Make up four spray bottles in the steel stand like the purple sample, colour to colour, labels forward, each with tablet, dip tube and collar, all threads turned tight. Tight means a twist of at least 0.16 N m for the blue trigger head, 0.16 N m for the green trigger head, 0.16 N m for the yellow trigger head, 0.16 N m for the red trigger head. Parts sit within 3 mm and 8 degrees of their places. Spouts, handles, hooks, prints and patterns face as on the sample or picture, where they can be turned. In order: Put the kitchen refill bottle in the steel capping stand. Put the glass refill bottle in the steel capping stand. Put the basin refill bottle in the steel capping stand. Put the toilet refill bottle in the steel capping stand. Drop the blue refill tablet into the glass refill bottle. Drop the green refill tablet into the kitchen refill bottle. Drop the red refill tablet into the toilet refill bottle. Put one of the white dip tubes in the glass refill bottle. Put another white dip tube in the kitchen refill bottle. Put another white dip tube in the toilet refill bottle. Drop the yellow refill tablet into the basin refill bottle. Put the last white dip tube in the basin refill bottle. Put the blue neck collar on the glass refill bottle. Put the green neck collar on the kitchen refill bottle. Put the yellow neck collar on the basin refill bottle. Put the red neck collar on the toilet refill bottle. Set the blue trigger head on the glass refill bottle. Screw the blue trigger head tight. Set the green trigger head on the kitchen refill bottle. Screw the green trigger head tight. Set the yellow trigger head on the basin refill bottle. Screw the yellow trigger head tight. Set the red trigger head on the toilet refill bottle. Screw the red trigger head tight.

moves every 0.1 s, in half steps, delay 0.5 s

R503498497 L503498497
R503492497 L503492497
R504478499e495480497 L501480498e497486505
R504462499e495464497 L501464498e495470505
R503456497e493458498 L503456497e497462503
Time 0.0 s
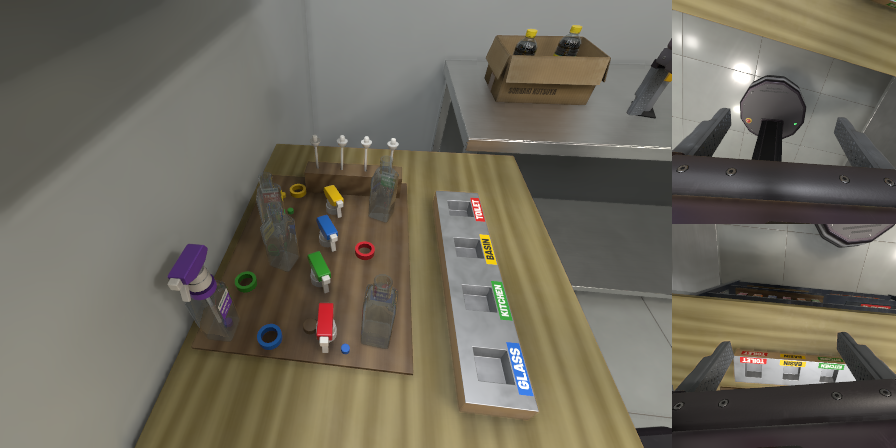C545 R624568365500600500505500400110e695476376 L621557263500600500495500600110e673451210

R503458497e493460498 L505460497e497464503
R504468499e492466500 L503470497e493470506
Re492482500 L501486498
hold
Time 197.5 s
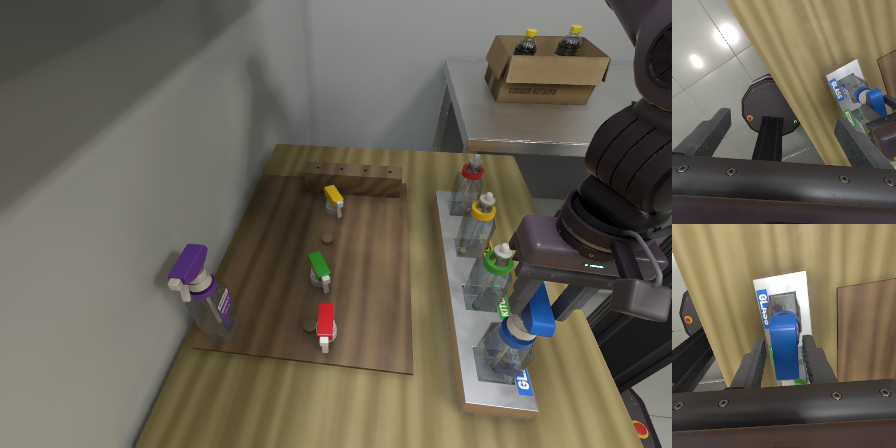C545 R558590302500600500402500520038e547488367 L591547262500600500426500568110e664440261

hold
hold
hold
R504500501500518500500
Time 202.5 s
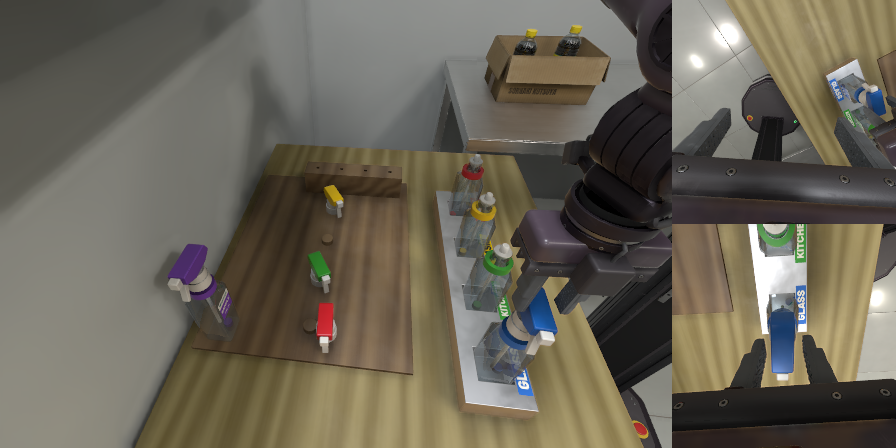C545 R558585302501600500600499502038e547491370 L590546262500600500426500568110e664440261

R504498501498394500500e502488491
R504498501500396502500
R504498499500396502500
R502500500500394500500
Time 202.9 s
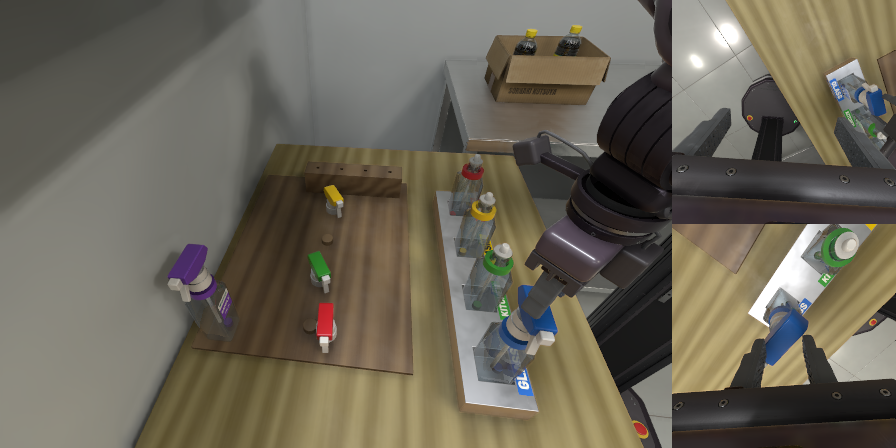C545 R558584302501600501569499572038e547490370 L590547262500600500426500568110e664440261

R502498500500394500500
R502498501500396500500
R502498501500396500500
R504502501500400500500
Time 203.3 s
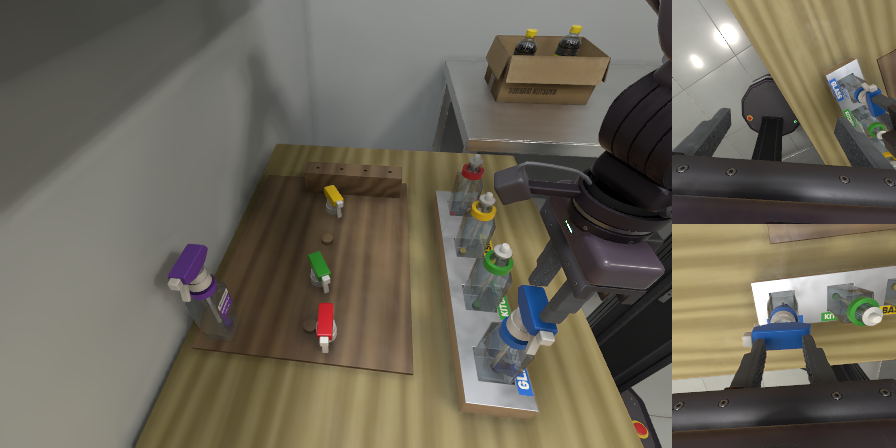C545 R558584302500600501495499600038e547488369 L591547262500600500426500568110e664440261

R504522501500422500500e499498488
R504538499500450500500
R502528500500476500500
hold
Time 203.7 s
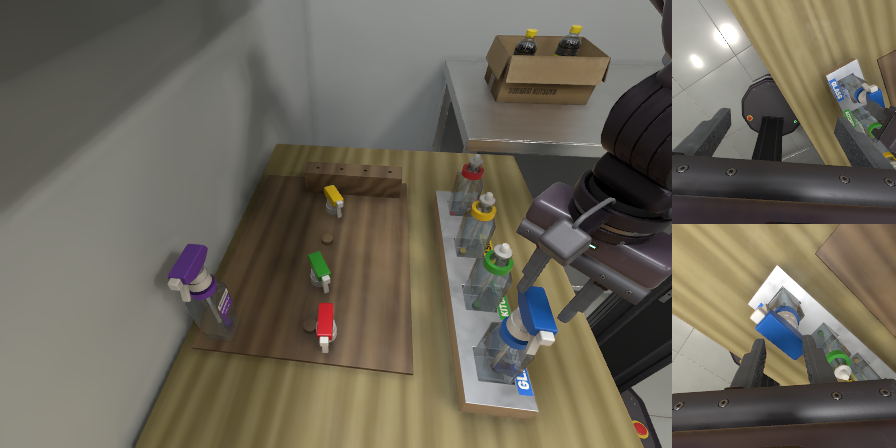C545 R558585302500600500424499565038e548487369 L590547262500600500426500568110e664440261

hold
hold
hold
hold
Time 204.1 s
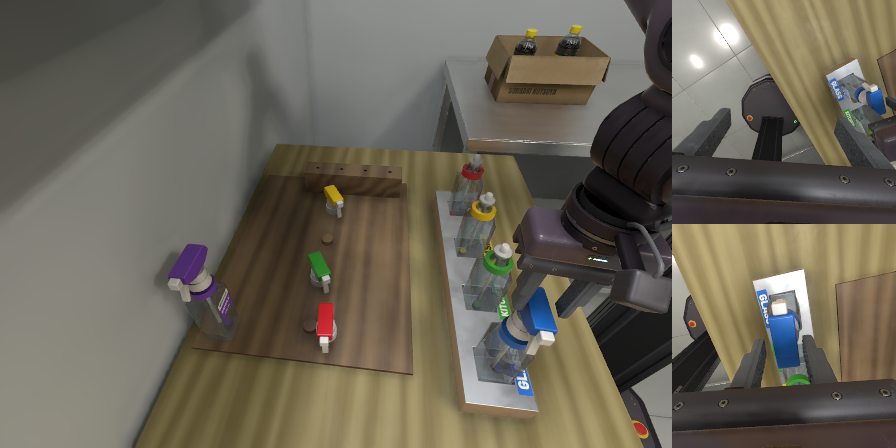C545 R559590302500600500402500519038e547488367 L591547262500600500426500568110e664440261

R504498499500500500462
hold
hold
hold
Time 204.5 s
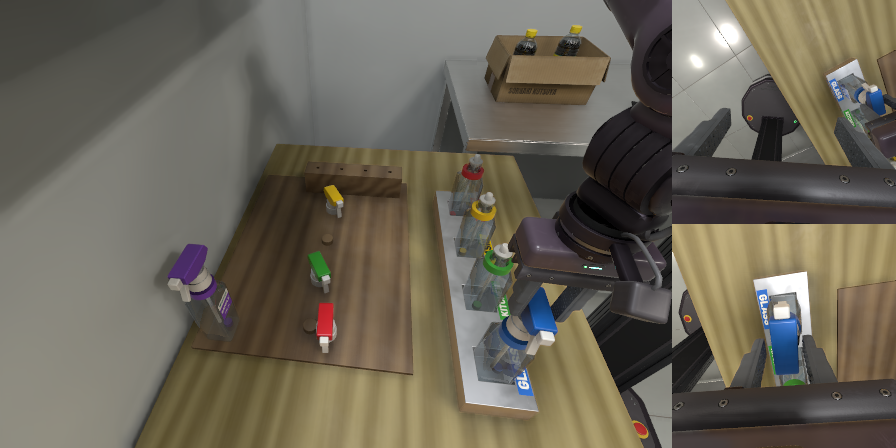C545 R558591302500600500402500519038e547488367 L591547262500600500426500568110e664440261

hold
hold
hold
hold
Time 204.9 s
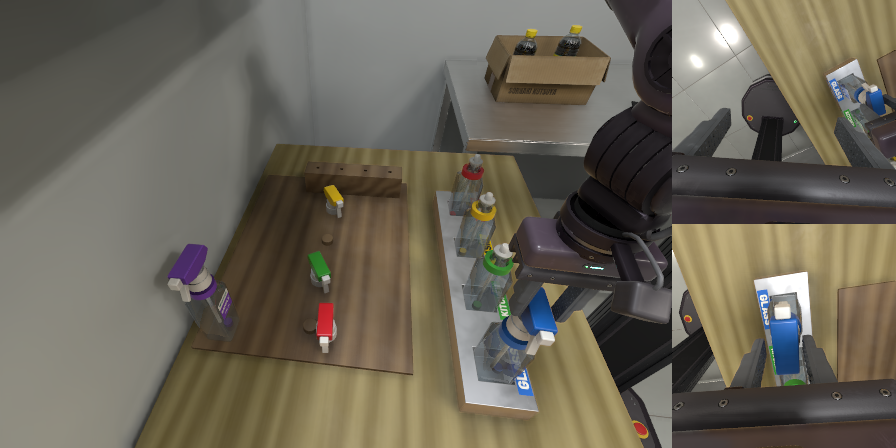C545 R558590302500600500402500519028e547488367 L590547262500600500426500568110e664440261

hold
hold
R502498501
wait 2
R502500500500516500500
R502500500500538500500
R502500501500566502500
R502500501500590502500
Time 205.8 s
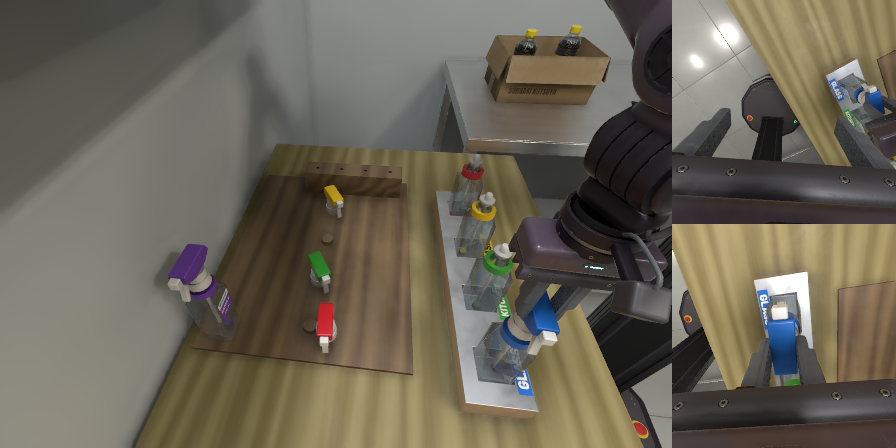C545 R558591302500600500402500519024e547488367 L591547262500600500426500568110e664440261

R502500501500600500500e499508496
R502500501500602500500
R504500501502602500500
R504500501502602500500
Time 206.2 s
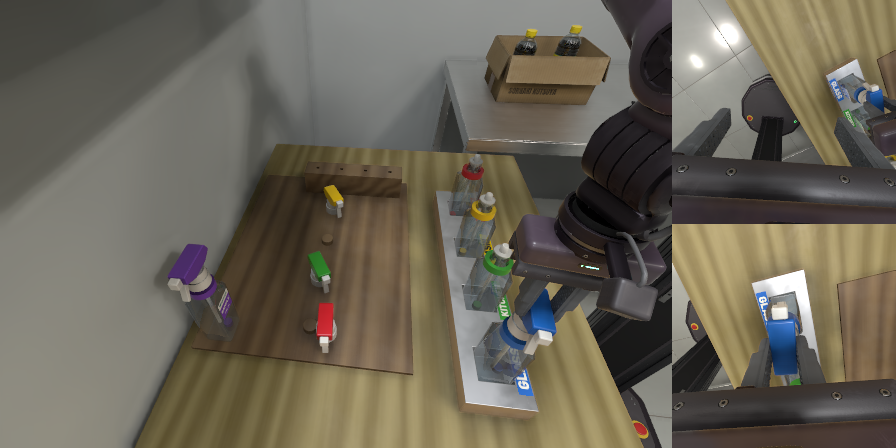C545 R558591302500600500408500539024e547489368 L591547262500600500426500568110e664440261

R504500501502602500500e499508496
R504500501502602500500
R504500501502604500500
R504500501500604500500e499506496
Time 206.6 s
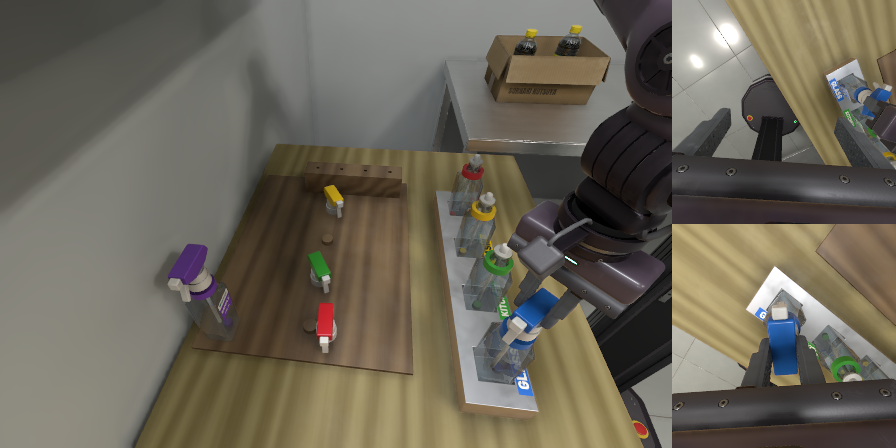C545 R558591302500600500460500592024e547491368 L591547262500600500426500568110e664440261

R504500501500602500500
R504498501502602500500
R504498501501602498500
R504498501500600498500e500504500
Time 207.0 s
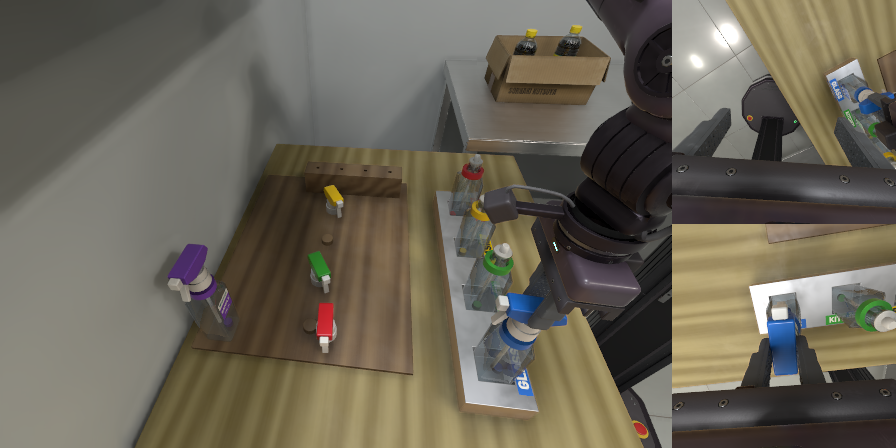C545 R558591302500600500537500593024e547494369 L591547262500600500426500568110e664440261

R504498501500582498500
R504498501500560500500
R506498500500532500500
hold
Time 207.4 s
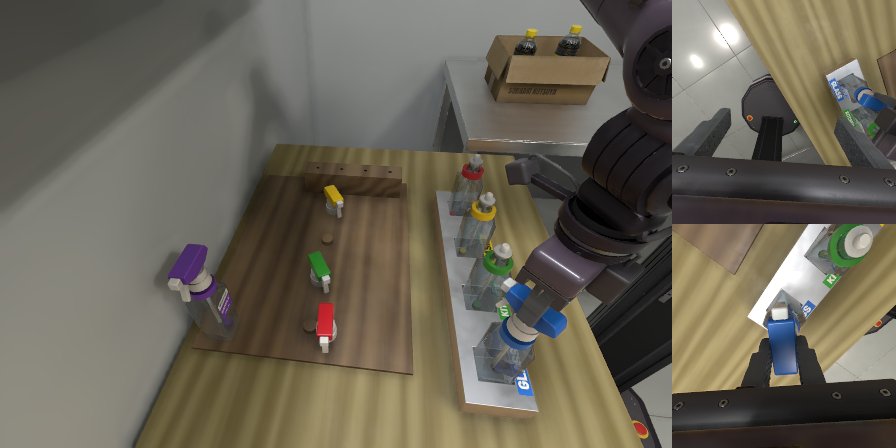C545 R558591302500600500592500538024e547496370 L590547262500600500426500568110e664440261

hold
R504498501501500498514
hold
hold
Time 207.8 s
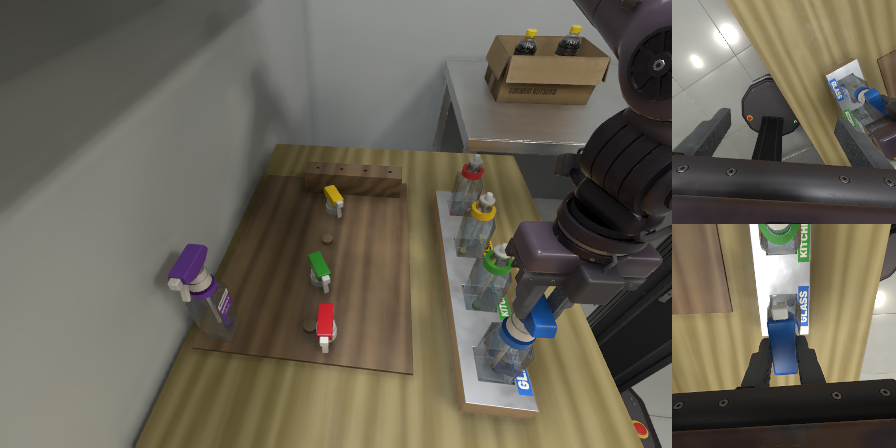C545 R558591302500600500599500484024e547496370 L591547262500600500426500568110e664440261

R504498501
hold
hold
hold
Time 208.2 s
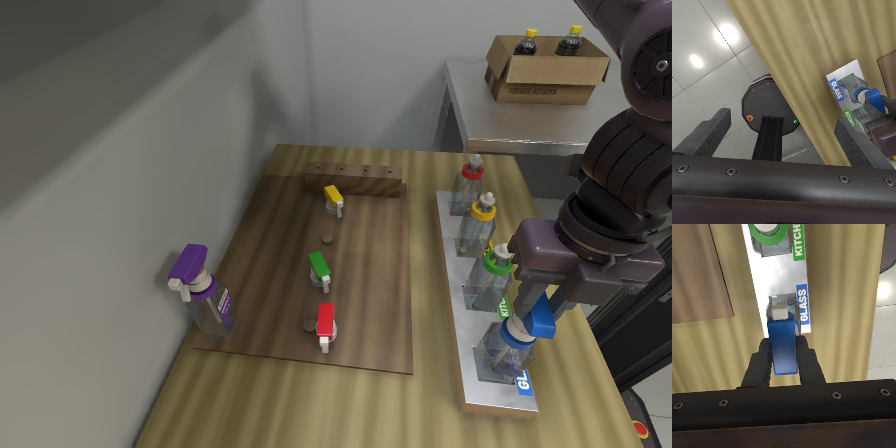C545 R558591302500600500598500483024e547496370 L590547262500600500426500568110e664440261

hold
R502476500500484500500
R502456500500464500500e501472504
R504466501498434500500e503466497
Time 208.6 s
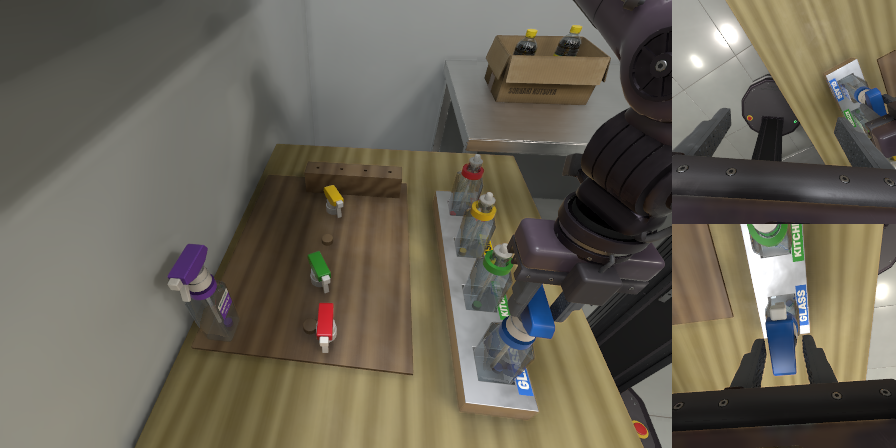C545 R558591302500600500599500483038e547496370 L591547262500600500426500568110e664440261

R504488501500408500500e501478496
R502498501500396500500e501490489
R502498500500394500500
R502498500500396500500
R504498499500396502500
